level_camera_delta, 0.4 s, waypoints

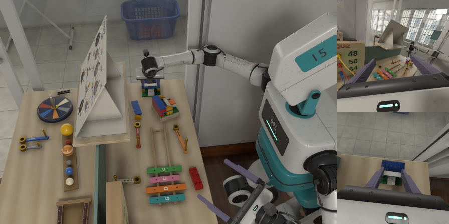R -92 1106 1260, -4 85 53, 100 0 7, 63. L 145 896 555, -71 7 70, 63 -38 68, 128. Base. Camera 1165, 0 72 69, 100 0 0

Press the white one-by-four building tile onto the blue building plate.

R500506499499499500490 B500500500
